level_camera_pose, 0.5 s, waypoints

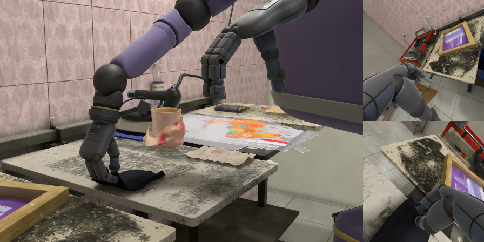R -151 268 772, 18 94 30, -48 35 -80, 0, tips 17 26 105, 26 39 106, 7 39 106. L 86 48 495, 0 100 0, 90 0 43, 83, tips 17 11 104, 26 -92 107, 7 -92 107. Camera 299, 0 19 98, 100 0 0
R462567443518594530452535420000t500500500i500500500m500500500 L521512374500600500590500543083t500500500i500500500m500500500

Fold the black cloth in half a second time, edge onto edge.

R467561451515596525451529418000t501509498i500494497m500497499
